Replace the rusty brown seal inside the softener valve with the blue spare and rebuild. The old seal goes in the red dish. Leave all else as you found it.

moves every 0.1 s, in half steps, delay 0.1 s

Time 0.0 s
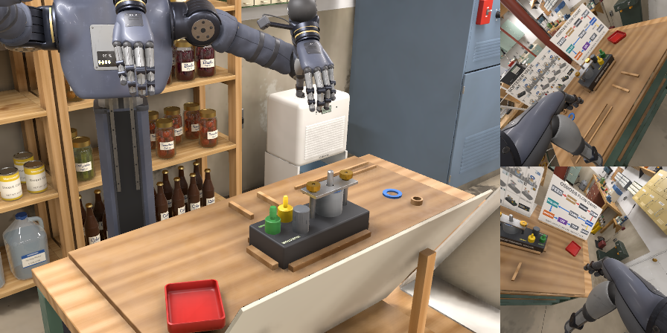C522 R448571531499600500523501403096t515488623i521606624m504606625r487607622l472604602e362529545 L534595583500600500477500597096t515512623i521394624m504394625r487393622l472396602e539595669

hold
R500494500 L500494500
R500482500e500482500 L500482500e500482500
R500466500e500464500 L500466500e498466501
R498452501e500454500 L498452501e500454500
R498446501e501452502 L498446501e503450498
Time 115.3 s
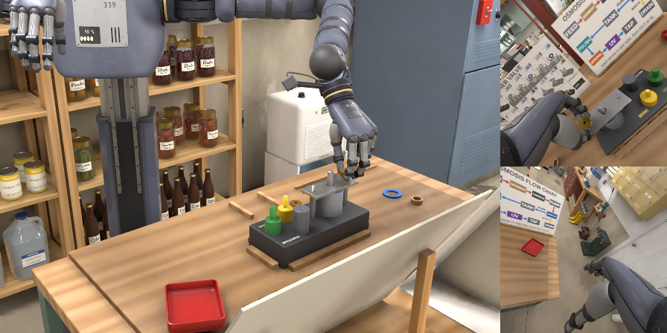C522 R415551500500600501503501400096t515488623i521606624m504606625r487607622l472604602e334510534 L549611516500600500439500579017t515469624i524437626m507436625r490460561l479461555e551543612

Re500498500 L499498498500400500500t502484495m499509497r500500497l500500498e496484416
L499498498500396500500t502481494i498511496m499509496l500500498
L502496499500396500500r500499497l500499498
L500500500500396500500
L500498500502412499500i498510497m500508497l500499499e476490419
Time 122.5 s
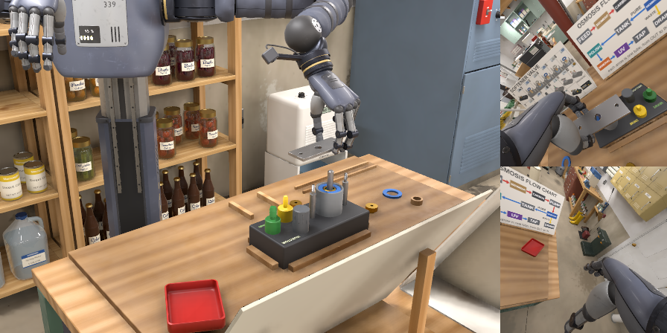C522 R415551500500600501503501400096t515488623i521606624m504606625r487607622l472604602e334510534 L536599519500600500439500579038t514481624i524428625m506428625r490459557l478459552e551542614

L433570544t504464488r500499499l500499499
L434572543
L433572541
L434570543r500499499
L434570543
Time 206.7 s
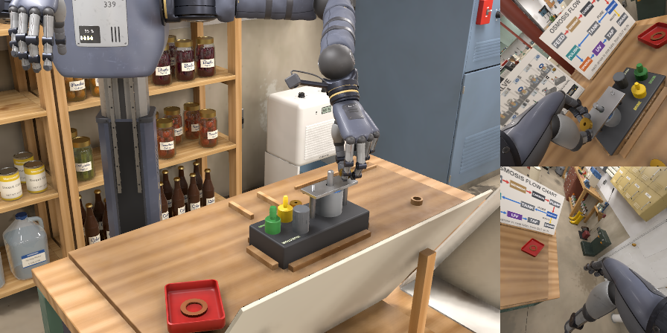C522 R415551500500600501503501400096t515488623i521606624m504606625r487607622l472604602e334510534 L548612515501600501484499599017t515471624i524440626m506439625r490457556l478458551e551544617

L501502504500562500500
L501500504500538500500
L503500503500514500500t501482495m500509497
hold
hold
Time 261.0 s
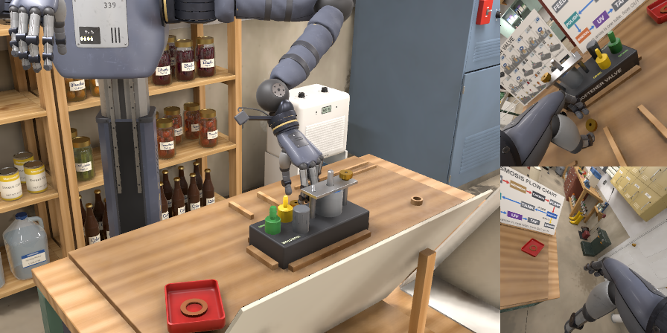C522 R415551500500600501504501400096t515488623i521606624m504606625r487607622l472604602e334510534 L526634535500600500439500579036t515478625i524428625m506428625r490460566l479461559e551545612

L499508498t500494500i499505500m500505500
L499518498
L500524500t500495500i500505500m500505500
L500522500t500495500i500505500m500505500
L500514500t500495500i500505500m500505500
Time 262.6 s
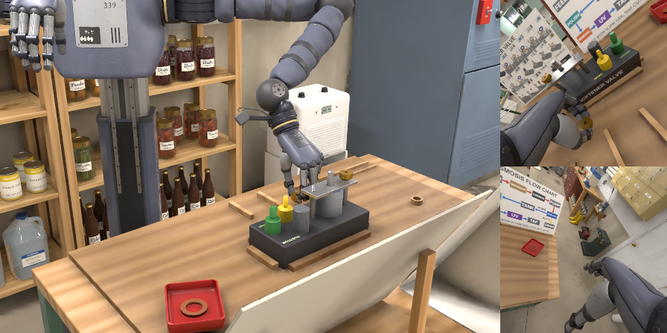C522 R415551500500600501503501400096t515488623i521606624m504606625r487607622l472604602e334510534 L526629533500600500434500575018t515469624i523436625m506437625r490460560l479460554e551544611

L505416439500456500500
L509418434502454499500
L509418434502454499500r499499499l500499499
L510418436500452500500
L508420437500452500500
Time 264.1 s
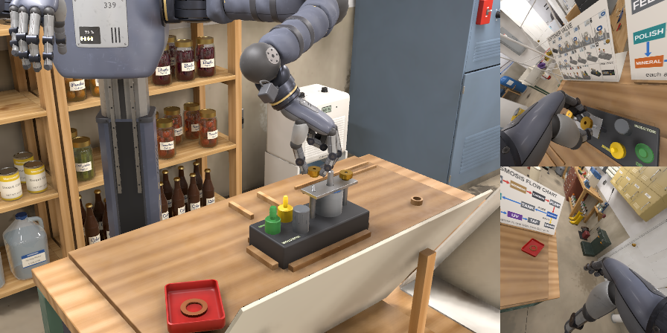C522 R415551500500600501503501400096t515488623i521606624m504606625r487607622l472604602e334510534 L531604502500600500400500507018t515469624i523436625m506437625r490458556l478458551e542539574

L498524501
L498528501
L499522498
L499516498
L500512500
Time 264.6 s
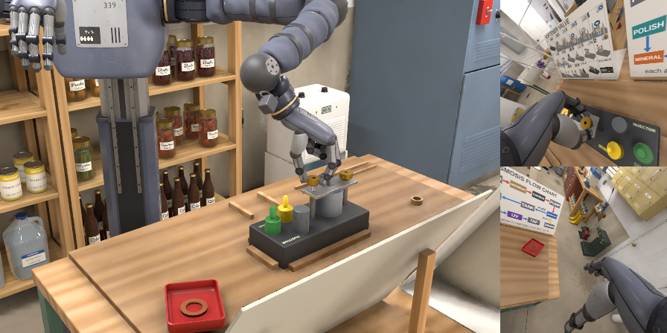C522 R415551500500600501503501400096t515488623i521606624m504606625r487607622l472604602e334510534 L530610502500600500400500507018t515469624i523436625m506437625r490458556l478458551e541541573

L498508501
L498504501
hold
hold
L500502500500514500500
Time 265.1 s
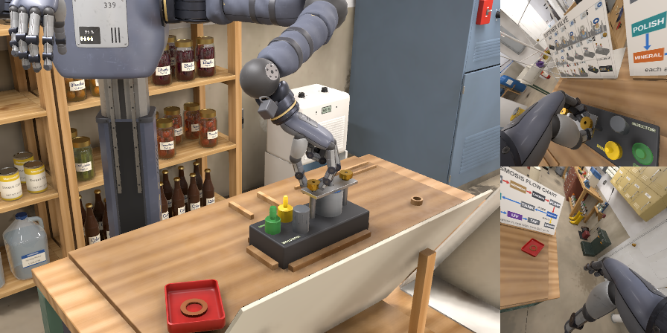C522 R415551500500600501503501400096t515488623i521606624m504606625r487607622l472604602e334510534 L530611502500600500400500507018t514469624i523436625m506437625r490458556l478458551e541541572

L502502499500534500500
L503502500500566500500
L503502500500596500500e534498578
L503502500500610500500t501482494i499510497m501509496r500499499l500500499
L502502499500610500500
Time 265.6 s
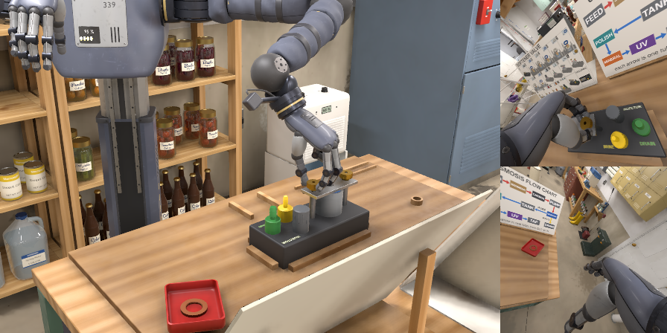C522 R415550501500600501504501400096t515488623i521606624m504606625r487607622l472604602e334510534 L531611502500600501425500566018t514469624i523436625m506437625r490458556l478458551e548541588

L502502499498600501500
L500502500498590501500m499508497
L500502500498582501500
L500502500500574500500
L500502500500566500500
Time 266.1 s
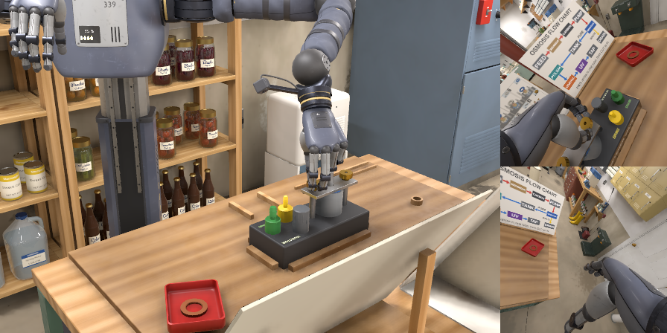C522 R415551500500600501503501400096t515488623i521606624m504606625r487607622l472604602e334510534 L531611502501600501496499600017t514469624i524437625m506437625r490457556l478458551e550542601

L500502500498564501500
L500502500500564503500
L502502499501566502500
L502502499500566500500
L500502500500572500500
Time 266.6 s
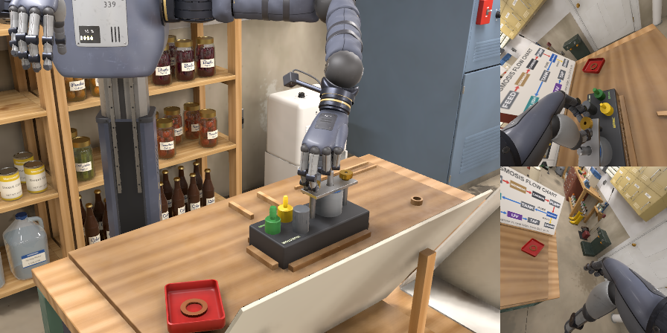C522 R415551500500600500503501400096t515488623i521606624m504606625r487607622l472604602e334510534 L531611502500600500552499585017t514469624i524437625m506437625r490457556l478458551e550543597

L500502500500586500500
L500502497500598500500
L499502498500608500500
L500502500500612500500
L500502500500612500500
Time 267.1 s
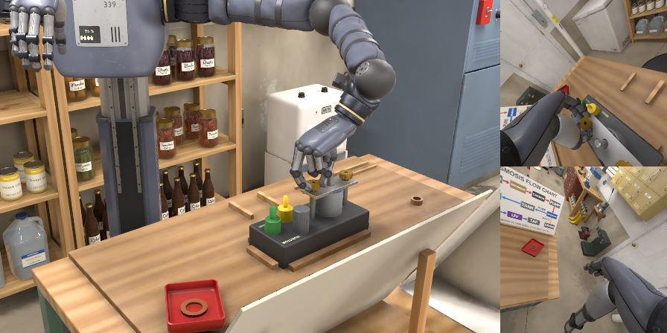C522 R415551500499600500503500400096t515488623i521606624m504606625r487607622l472604602e334510534 L531611502500600499599500512017t514469624i524437625m506437625r490457556l478458551e543546576

L499502498502602499500
L499500498502564499500
L500500500
L500502500502504499500
hold
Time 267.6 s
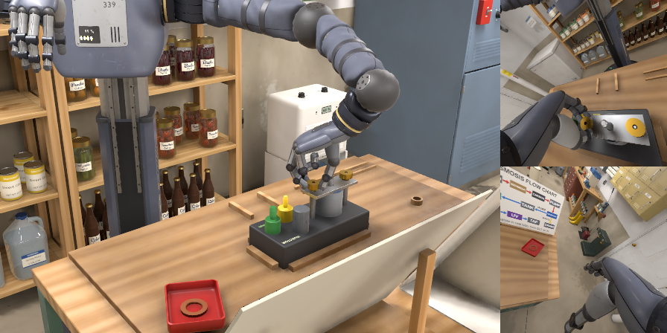C522 R415551500499600501504501400096t515488623i521606624m504606625r487607622l472604602e334510534 L531611502499600500593501464017t515470624i524437625m506438625r490457556l478458551e535549563

hold
L500500500500496497500t501487496i499506498m500505498
L500500500499494498500t500496499i500502499m500501499e507490505
L500500500500488500500t500501500i500499500m500499500
L501500502500478500500t500502500i500498500m500498500
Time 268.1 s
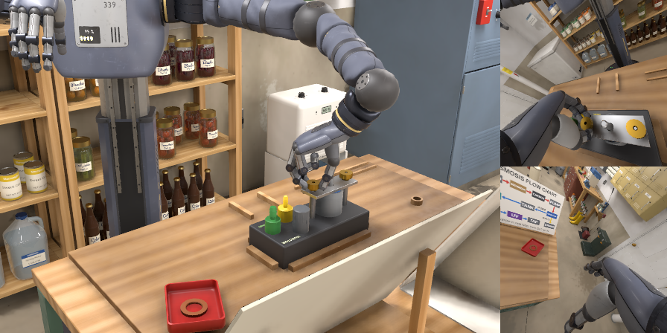C522 R415551500500600501503501400096t515488623i521606624m504606625r487607622l472604602e334510534 L531611502500600500595500469020t514471624i524436625m506436625r490457556l478458551e535547563

L500500500500442500500t500503500i500497500m500497500
L501500502500408500500
L503500503500390500500
L501498504500388500500t500501500e546482604
L498496501498394501500t501501500m500499500r500501502l500501501
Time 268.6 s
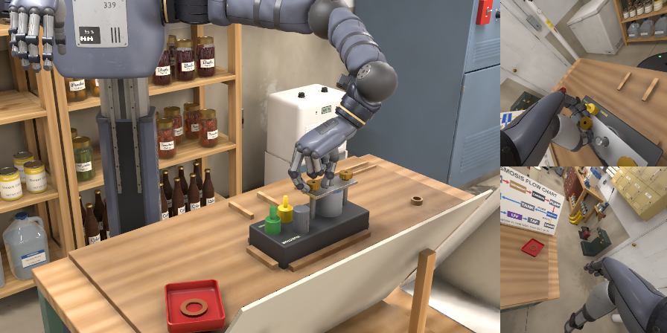C522 R415550500500600501503501400096t515488623i521606624m504606625r487607622l472604602e334510534 L531612502500600501589499545026t514474624i524433625m506434625r490457556l478458551e546545585

L497498500497402500500r500502506l501502505
L497500500499412498500
L498500501500424500500m500499501r500501503
L500498500498432501500r500500502l500500502
L500498500498434501500i500499500r500500502
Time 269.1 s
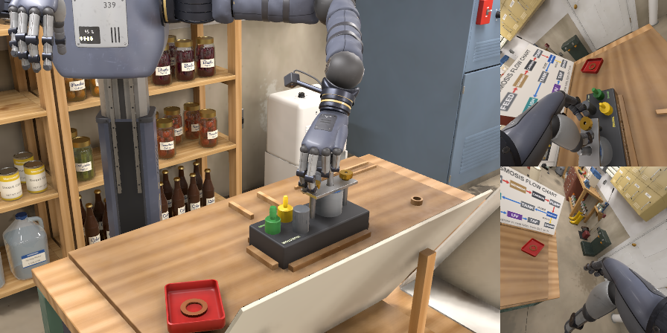C522 R415551500500600501503501400096t515488623i521606624m504606625r487607622l472604602e334510534 L531612502500600501533499594027t515475624i524433625m506432625r490459561l478461556e550543600

L498500501500432500500l500500502
L498500501500432500500r500500502
L499500498500432500500r500500502l500500502
L500500497500424500500r500500502
L500500497499414498500e495498458
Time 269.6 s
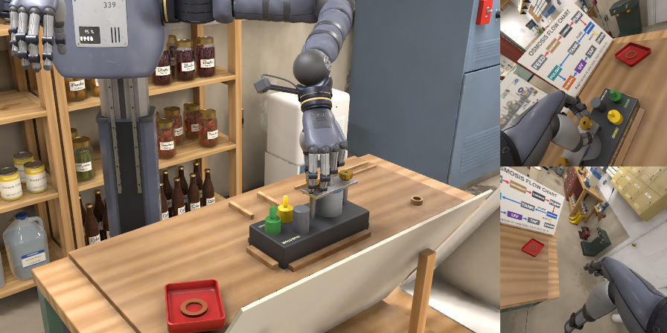C522 R415551500500600501503501400096t515488623i521606624m504606625r487607622l472604602e334510534 L531612502499600501470499595028t515475624i524432625m506432626r490459565l478461558e550543599

L500498497499404498500r500501501l501500501
L500498497502394499500r500501501
L500502500502388499500e472502405
L499500498502386499500
L499498498502402499500
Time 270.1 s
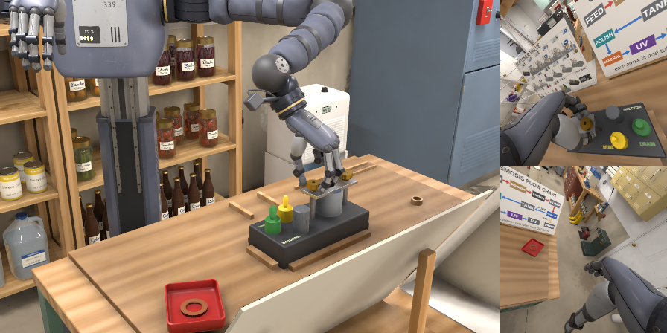C522 R415551500500600501503501400096t515488623i521606624m504606625r487607622l472604602e334510534 L531611502500600499405500530028t515475624i524432625m506432626r490460566l479461559e544544579

L498500501502446499500
hold
hold
L500500503501500502500
hold
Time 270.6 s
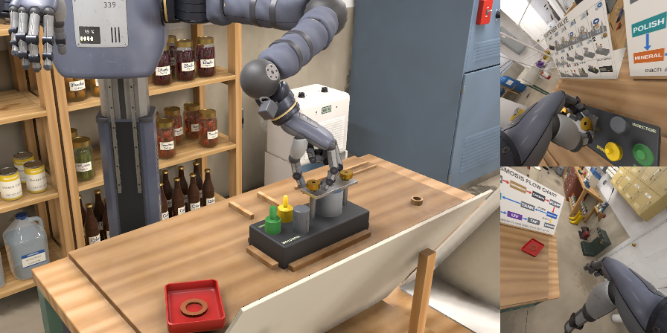C522 R415550501500600500504500400096t515488623i521606624m504606625r487607622l472604602e334510534 L531611502500600500400500507028t515475624i524432625m506432626r490460566l479461559e542545573

L499500498
hold
Lt500497500i500501501m501503500
L500500500500502500500t500495500i500504501m501506500
L500500500500504500500t500495500
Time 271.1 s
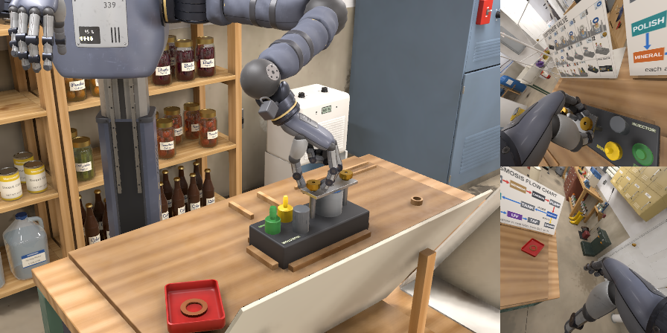C522 R415551500500600501503501400096t515488623i521606624m504606625r487607622l472604602e334510534 L531611502500600500400500507024t515472624i524433626m507435626r490460566l479461559e542545573

L500500500500510500500t500498500i500507500
L500500500500518500500t500500499i500507499m500500499
L500500500500550500500t500496499i499503499m499503499
L500500500500588500500t500489497i499504498m499506498r500499498l500500499
L500500503500608500500t501483496i498506498m499509497r500500497l500500497
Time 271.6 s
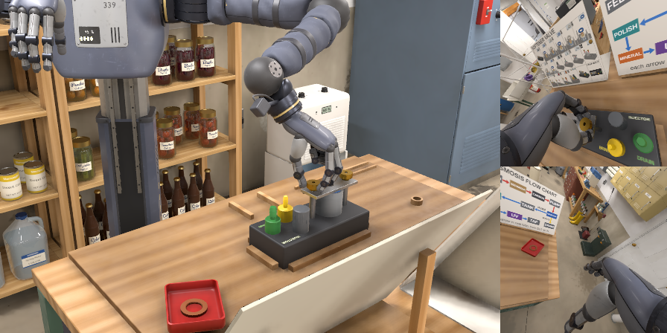C522 R415551500500600501503501400096t515488623i521606624m504606625r487607622l472604602e334510534 L531612501500600501410500544019t516472624i524438625m506437626r490460565l479461559e546544582

L500500503498612501500t501480494i499508497m500510496
L501500502498604501500r500500497l501500497
L501500502498592501500i499509497r500500497
L501500502498584501500t499482494l501499498
L501500502498576501500r500500497l500500498
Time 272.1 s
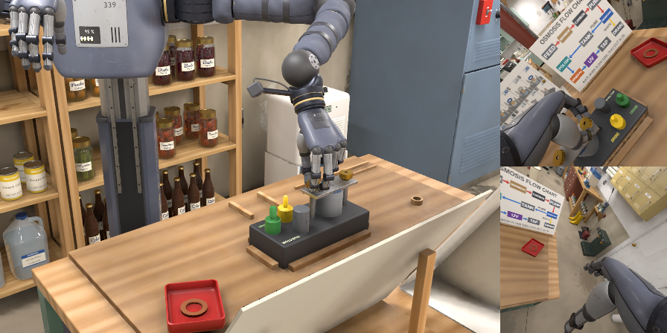C522 R415551500500600501503501400096t515488623i521606624m504606625r487607622l472604602e334510534 L531612502500600501479499598017t516470624i524438625m506437625r490460561l479460555e550543600

L501500502500570500500
L503500500500566500500r500499497l500500498
L502500499501566502500
L502500499501566502500e498496478
L502500499498568501500t499482494r499499499l500499499
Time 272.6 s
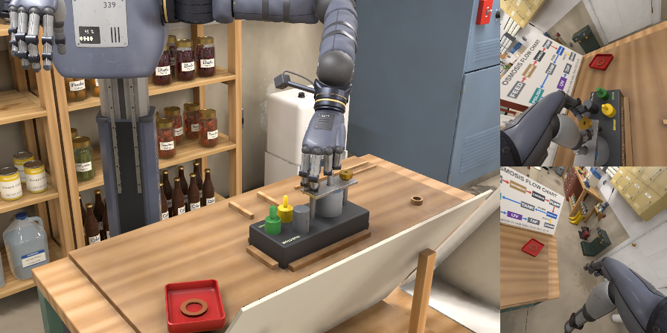C522 R415550500500600501503501400096t515488623i521606624m504606625r487607622l472604602e334510534 L531612502501600501540499592017t516470624i524438625m506437625r491459558l479460552e550543599

L502498499498574501500
L502498499501586502500
L502500499501598502500r500499499l500499499
L500500497500608500500
L500498497500614500500
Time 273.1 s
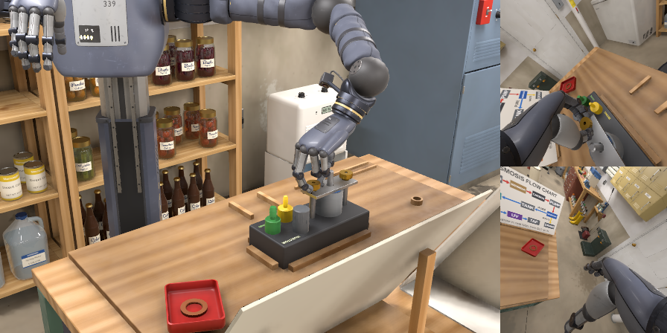C522 R415551500500600500503500400096t515488623i521606624m504606625r487607622l472604602e334510534 L531612502501600499594500533017t516469624i525438625m506437625r490458556l478458551e546547582

L500500497503614500500e441512386
L500498497503604500500t498483494r500499499
L499496498503564500500
L499498498
hold
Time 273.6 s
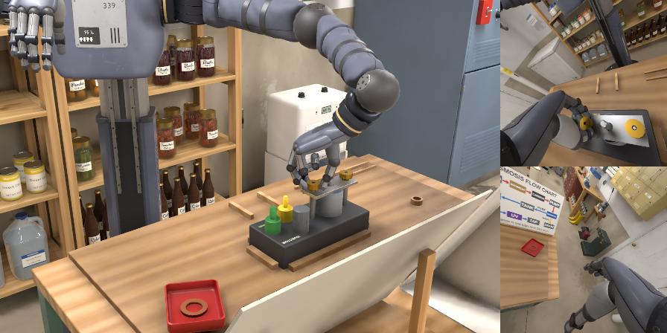C522 R415551500500600501503501400096t515488623i521606624m504606625r487607622l472604602e334510534 L531612502499600500594500465017t516469624i525438625m506437625r490457556l478458551e535549563

hold
L499498498502498499500t498488496i498506498m500507497
L499498498502494499500t500496499i500502499m500502499
L499498498500488500500t501501500i500499500m500499500
L499498498500478500500t500502500i500498500m500498500
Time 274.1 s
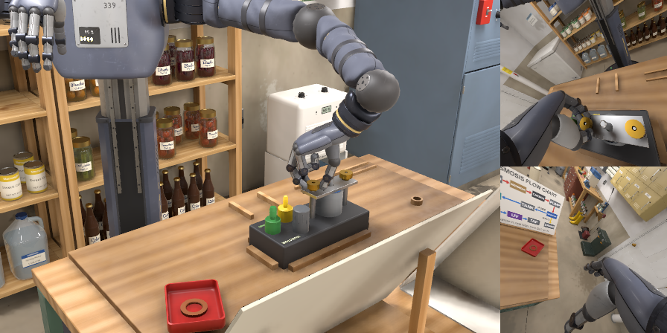C522 R415551500500600501504501400096t515488623i521606624m504606625r487607622l472604602e334510534 L531612502500600500595500469020t516471624i525437625m507435626r490457556l478458551e536549564

L500500500499444498500t500503500i500497500m500497500e535492554
L500500500499408498500
L500498503500388500500i500498500
L500498503498386501500i500498500m500499500r500501501l500500501e545482607
L500498503498394501500i499499500r500502504l500502504
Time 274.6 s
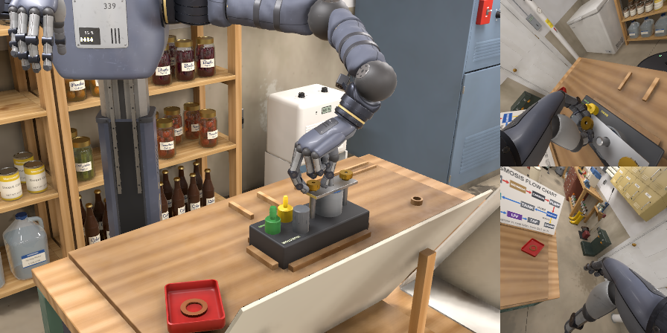C522 R415550500500600501503501400096t515488623i521606624m504606625r487607622l472604602e334510534 L531612501501600501589499545026t516473624i525433625m507432626r490457556l478458551e547546585

L498500504498404501500t499501500r500503505l500501503
L497500503500414500500i499500500r500501506l501502505
L497498500498424501500l501500503
L499500498498430501500r500500502l500500503
L498500501500432500500r500500502l500500502
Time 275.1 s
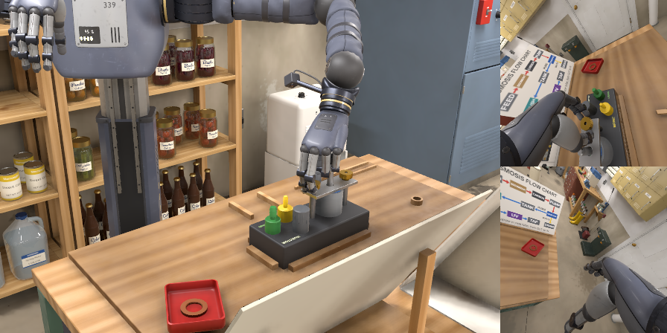C522 R415551500500600501503501400096t515488623i521606624m504606625r487607622l472604602e334510534 L531612502500600500532499595027t515474624i524432625m507432626r490459563l478460557e550544600

L498498501500434500500r500500502
L500500500500434500500r500500502
L500500500500432500500r500500502l500500501
L499500498500424500500
L500500497499414498500e495502458
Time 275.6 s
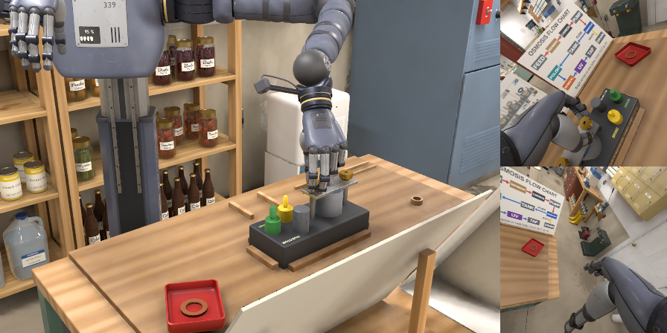C522 R415551500500600501503501400096t515488623i521606624m504606625r487607622l472604602e334510534 L531612502500600501470499596027t515474624i524432625m507432626r490460566l478460559e550544599

L500500497499404498500l501501501
L500498497500394500500
L499500498500388500500e471504403
L502500499502386499500
L500498500502402499500
